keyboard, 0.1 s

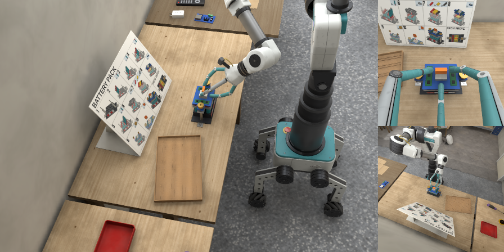R -4 1262 1152, -67 72 17, 55 34 76, 43, tips 0 -29 199, 25 15 199, -23 14 199. Base. Camera 2176, -5 79 61, 100 6 0

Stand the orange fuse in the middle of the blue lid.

> r6 k1 z3
